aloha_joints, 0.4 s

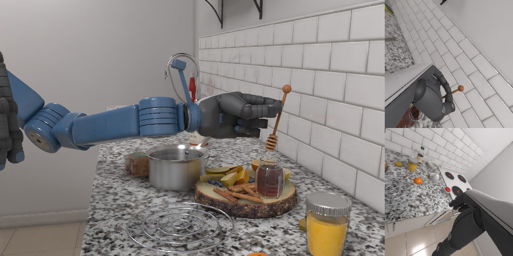R joints 99 19 -97 100 -120 80 -95, 759 69 240, 0 0 -100, 100 0 0, 136, tips 21 -15 175, 30 148 177, 6 149 178, -18 150 173, -40 147 146. L joints 38 28 -19 73 -46 -60 164, 995 605 237, 97 24 -1, 24 -97 3, 0, tips 24 -56 154, 27 -76 156, 9 -64 89, -15 -61 79, -31 -60 72. Torso joints 469. Camera 1264 -163 355, -54 82 -20, 83 55 0
[0.670, 0.491, -0.331, 1.277, -0.795, -1.053, 2.860, 0.00, 0.024, -0.056, 0.154, 0.027, -0.076, 0.156, 0.009, -0.064, 0.089, -0.015, -0.061, 0.079, -0.031, -0.060, 0.072, 1.725, 0.331, -1.686, 1.745, -2.088, 1.397, -1.654, 1.00, 0.021, -0.015, 0.175, 0.030, 0.148, 0.177, 0.006, 0.149, 0.178, -0.018, 0.150, 0.173, -0.040, 0.147, 0.146, 0.469]

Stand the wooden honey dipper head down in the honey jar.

[0.612, 0.433, -0.251, 1.239, -0.953, -0.970, 2.925, 0.00, 0.023, -0.061, 0.152, 0.028, -0.068, 0.151, 0.009, -0.064, 0.089, -0.015, -0.062, 0.079, -0.030, -0.060, 0.073, 1.726, 0.331, -1.686, 1.745, -2.088, 1.397, -1.654, 1.00, 0.021, -0.015, 0.175, 0.030, 0.148, 0.177, 0.006, 0.149, 0.178, -0.018, 0.150, 0.173, -0.040, 0.147, 0.146, 0.469]
